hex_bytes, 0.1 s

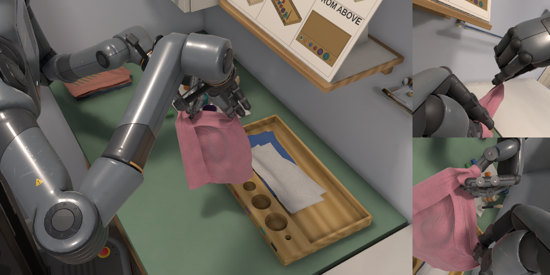R 57 651 754, 52 85 -5, -31 24 92, 0, tips 24 59 117, 26 72 129, 6 40 120, -13 48 121. L -48 689 817, 15 48 -86, -99 4 -15, 0, tips 12 -45 122, 24 -49 124, 6 -54 127, -13 -53 123. Camera 991, -1 69 72, 100 1 0

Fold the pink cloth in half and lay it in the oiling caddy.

800800800800800800FF9800800800800800800800800800800800800800800800800800800FFF800800800800800800800800800800800800
